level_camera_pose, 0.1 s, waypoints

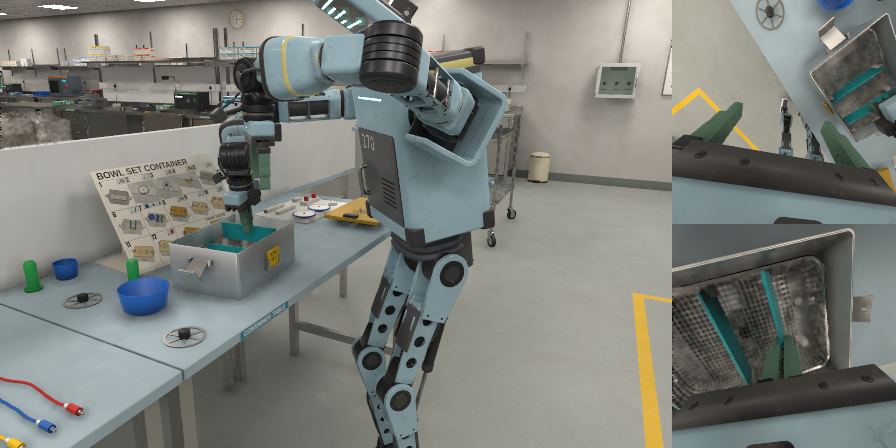R -239 397 1307, 8 98 19, 35 -20 91, 3. L -158 206 1038, 0 100 0, -29 0 96, 110. Base. Camera 510, 0 28 96, 100 -1 0
R440599577508598519535480591003 L460551509500600500471500596110 B500500500

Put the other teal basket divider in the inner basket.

R440601576507598519535480591000 L460552510
